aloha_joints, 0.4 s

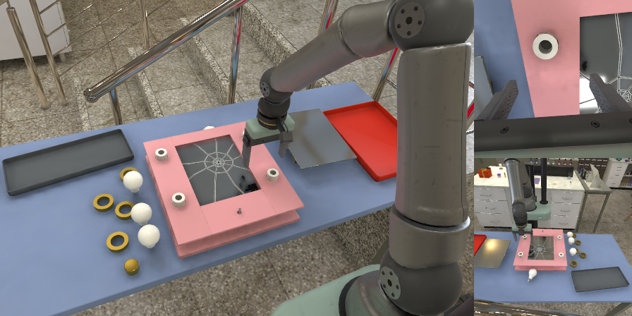R joints 9 26 15 116 -11 39 14, 489 22 957, -1 -1 -100, 3 100 -1, 93. Torso joints 560. Base. Camera -72 414 1626, 62 -34 -71, -41 -91 8
[0.163, 0.454, 0.258, 2.026, -0.185, 0.689, 0.245, 0.85, 0.560, 0.000, 0.000, 0.000]

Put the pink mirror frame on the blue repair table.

[0.147, 0.503, 0.239, 2.038, -0.206, 0.626, 0.262, 0.85, 0.560, 0.000, 0.000, 0.000]
